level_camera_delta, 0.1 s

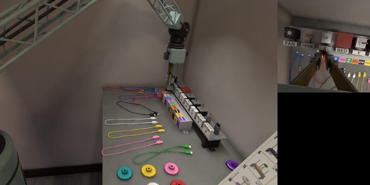R 229 463 1035, 0 100 0, 17 0 -99, 15. Base. Camera 573, 3 45 89, 100 -8 0

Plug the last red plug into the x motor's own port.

R511501502501500498485
